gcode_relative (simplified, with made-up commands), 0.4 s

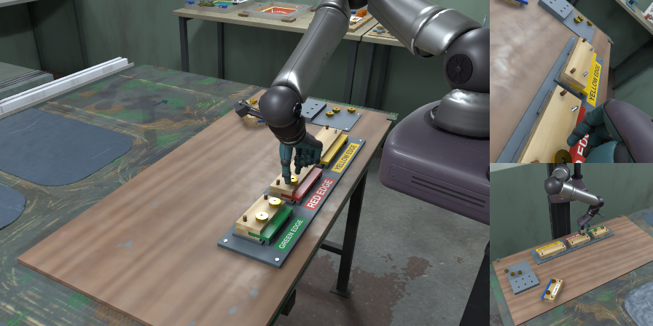R 374 57 72, 0 1 -100, 12 -99 -1, 19, tips 15 23 124, 15 71 125, 6 43 74, -10 41 66, -21 40 59. Base. Camera -96 808 602, 55 -67 -50, -77 -64 1

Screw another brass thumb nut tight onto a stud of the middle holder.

G91 G1 X0.8 Y0.4 Z0.8 A-0.3 B0.2 C50.7 S19.1
M100 (middle) 0.4 0.3 0.9
M100 (little) -0.8 -1.1 0.4
